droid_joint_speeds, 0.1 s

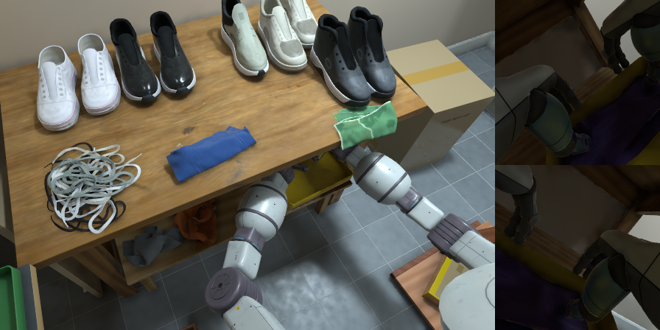R joints 78 26 -29 76 7 -36 33, 1044 -266 401, 46 0 -89, 89 -1 46, 51, tips 22 23 153, 30 93 154, 6 95 155. L joints 97 12 -66 67 -1 -37 59, 1034 -114 401, 44 -14 -89, -85 26 -46, 51, tips 22 -23 153, 30 -93 154, 6 -95 155. Torso joints 90. Base. Camera 342 345 1495, 50 -25 -83, -43 -90 1

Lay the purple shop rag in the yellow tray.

[-0.03, 0.02, 0.01, 0.05, -0.01, -0.02, 0.01, 0.55, 0.000, 0.000, 0.000, 0.000, 0.000, 0.000, 0.000, 0.000, 0.000, -0.02, 0.01, 0.01, 0.04, -0.02, -0.02, 0.01, 0.56, 0.000, 0.000, 0.000, 0.000, 0.000, 0.000, 0.000, 0.000, 0.000, 0.000, 0.000, 0.000, 0.00]
